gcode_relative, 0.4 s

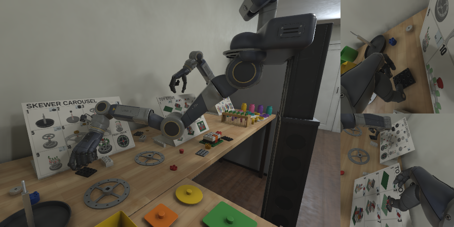R 455 -95 302, 0 0 -100, 68 74 0, 38, tips 15 20 125, 24 73 126, 6 73 126, -10 40 66, -22 39 59. L 585 454 26, 0 0 -100, 15 -99 0, 25, tips 16 -19 107, 16 -75 107, 6 -44 75, -10 -40 66, -21 -39 60. Base. Camera 28 799 373, 46 -86 -21, -88 -48 2

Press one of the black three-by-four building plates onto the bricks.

T1 G91 G1 X0.0 Y0.0 Z0.0 A0.0 B0.0 C0.0 S38.1
T2 G91 G1 X0.7 Y-1.8 Z0.1 A0.0 B0.0 C0.0 S25.2
